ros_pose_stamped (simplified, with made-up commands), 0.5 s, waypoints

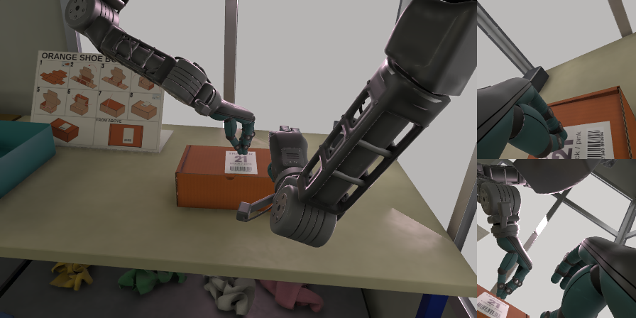R 61 -241 183, 40 74 -54, 27 47 84, 41, tips 15 19 124, 21 74 126, 4 74 126, -12 75 121. L 93 -63 124, 19 0 -98, -98 4 -19, 0, tips 12 -42 124, 20 -48 125, 4 -50 125, -12 -51 122. Base. Camera -333 -773 495, 45 78 -43, 87 -49 4
right_pose: {position: {x: 0.0611, y: -0.2405, z: 0.1832}, orientation: {x: 0.221, y: 0.849, z: 0.466, w: 0.115}}
right_gripper: {position: 0.0406}
right_thumb: {thumb_x: 0.0151, thumb_y: 0.0187, thumb_z: 0.1245}
right_index: {index_x: 0.0208, index_y: 0.0742, index_z: 0.1257}
right_middle: {middle_x: 0.0038, middle_y: 0.0743, middle_z: 0.1256}
right_ring: {ring_x: -0.0125, ring_y: 0.0748, ring_z: 0.1215}
left_pose: {position: {x: 0.0933, y: -0.0628, z: 0.1239}, orientation: {x: -0.691, y: 0.717, z: -0.066, w: 0.066}}
left_gripper: {position: 0.0000}
left_thumb: {thumb_x: 0.0123, thumb_y: -0.0421, thumb_z: 0.1236}
left_index: {index_x: 0.0204, index_y: -0.0479, index_z: 0.1247}
left_middle: {middle_x: 0.0039, middle_y: -0.0499, middle_z: 0.1253}
left_ring: {ring_x: -0.0121, ring_y: -0.0512, ring_z: 0.1218}
base: {forward: 0.0000, left: 0.0000, turn_left: 0.000}

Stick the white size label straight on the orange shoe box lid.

right_pose: {position: {x: 0.0618, y: -0.2396, z: 0.1829}, orientation: {x: 0.221, y: 0.847, z: 0.469, w: 0.116}}
right_gripper: {position: 0.0408}
right_thumb: {thumb_x: 0.0151, thumb_y: 0.0181, thumb_z: 0.1244}
right_index: {index_x: 0.0208, index_y: 0.0743, index_z: 0.1257}
right_middle: {middle_x: 0.0038, middle_y: 0.0744, middle_z: 0.1256}
right_ring: {ring_x: -0.0124, ring_y: 0.0747, ring_z: 0.1214}
left_pose: {position: {x: 0.0910, y: -0.0642, z: 0.1036}, orientation: {x: -0.691, y: 0.717, z: -0.066, w: 0.066}}
left_thumb: {thumb_x: 0.0152, thumb_y: -0.0454, thumb_z: 0.1225}
left_index: {index_x: 0.0209, index_y: -0.0490, index_z: 0.1247}
left_middle: {middle_x: 0.0039, middle_y: -0.0499, middle_z: 0.1244}
base: {forward: -0.0002, left: 0.0000, turn_left: 0.000}
